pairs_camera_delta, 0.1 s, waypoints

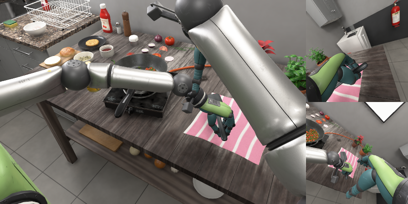R 134 -65 544, 6 74 67, 61 -56 57, 96, tips 15 -12 123, 21 106 124, 4 106 125, -13 107 122, -28 104 102. L 236 107 751, 25 85 46, -95 13 28, 0, tips 15 -39 123, 21 -54 125, 4 -51 124, -12 -49 122, -28 -55 109. Camera 728, -6 -74 -67

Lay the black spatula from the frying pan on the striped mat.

R: position x=+0 y=+0 z=+0 | L: position x=+28 y=+46 z=+21 rotation rx=+0.3 ry=-0.1 rz=-1.8 thumb thumb_x=+0 thumb_y=-5 thumb_z=-1 index index_x=-1 index_y=+4 index_z=-2 ring ring_x=+0 ring_y=+0 ring_z=+0 little little_x=+0 little_y=+1 little_z=+0
